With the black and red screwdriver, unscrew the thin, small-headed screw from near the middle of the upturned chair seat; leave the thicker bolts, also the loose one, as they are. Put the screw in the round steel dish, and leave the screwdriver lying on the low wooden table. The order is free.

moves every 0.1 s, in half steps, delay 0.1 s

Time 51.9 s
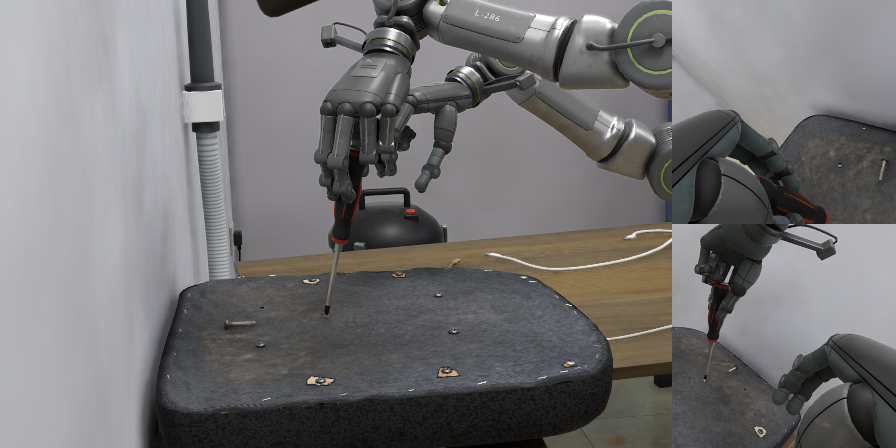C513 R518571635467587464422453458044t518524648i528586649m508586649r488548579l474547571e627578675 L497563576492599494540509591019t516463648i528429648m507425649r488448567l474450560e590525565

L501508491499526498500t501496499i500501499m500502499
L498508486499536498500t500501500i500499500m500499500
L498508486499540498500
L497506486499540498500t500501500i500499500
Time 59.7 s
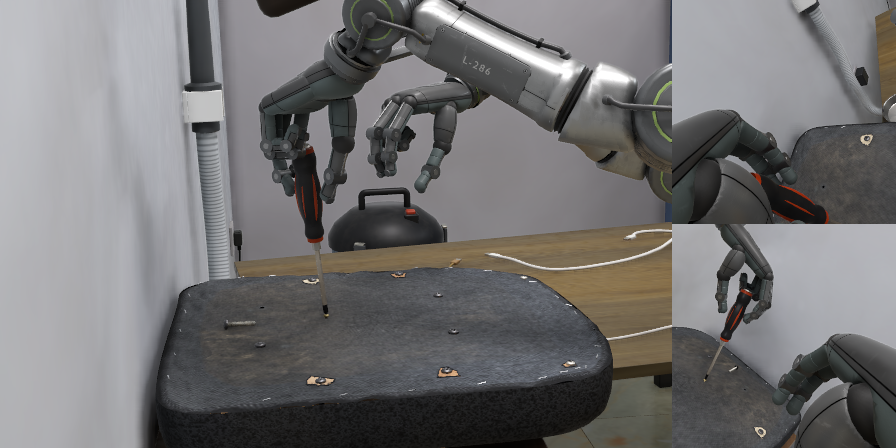C513 R518571635468587464422453458044t518524648i528586649m508586649r488548579l474547571e627578675 L487562576490600502572509431035t518471648i528418649m507418649r488452579l475453571e584539530

Lt500491500i500508500m500505500
Lt500491500i500510500m500504500
Lt500496499i499500500m500502499r500500499
Lt501489496i499502498m500508496r500500496l500500497
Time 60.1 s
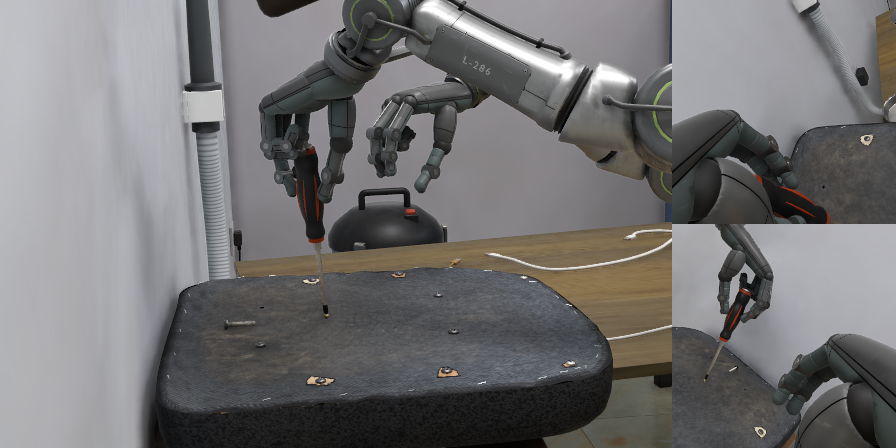C513 R518571635467587464422453458044t518524648i528586649m508586649r488548579l474547571e627578675 L487561575490600503572509431024t518466648i529425649m508422650r488452579l475453571e584539530

L502498499t502484494i498504497m499510495
Lm499509496r500500496l501500497
Lt501483496i499507499m499511497r500500497l501499497
L504500500t500484496m500511497r500500497
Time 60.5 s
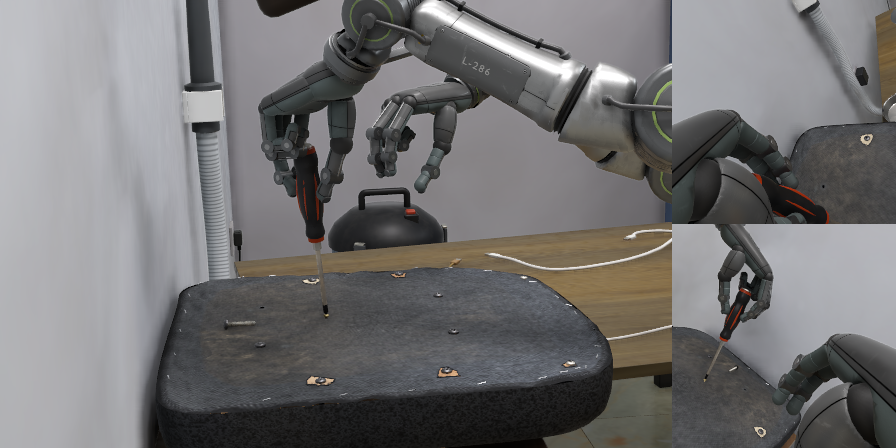C513 R518571635468587464422453458044t518524648i528586649m508586649r488548579l474547571e627578675 L487562575491600502572508431022t519464647i527425648m507423648r488452575l475453568e584539530

L506502498500488500500r500500497l500499497
L509506494502460499500r500499497l500500497
L510508492502434499500t500482495i499507498m500511496r500499497l500500497
L513510488504416499500t501479493i499508497m500512495r500499497l500499497
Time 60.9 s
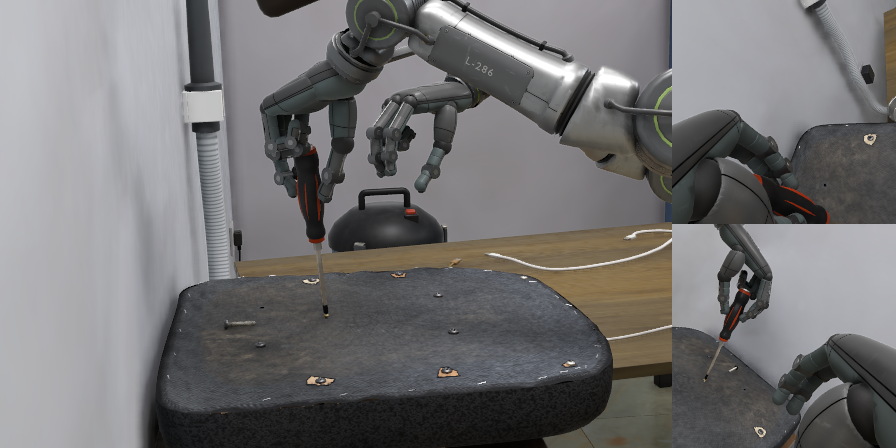C513 R518571635467587464422453458044t518524648i528586649m508586649r488548579l474547571e627578675 L487562575490600502577509437022t518464648i528426649m507424649r489452571l475452564e585541530

L517508489506404498500t503477492i499509497m500514494r499499497
L519508488506396498500t505476492
L525508492506388498500t507476492r499499498l500499499
L528508495506384498500m499515494r500498499
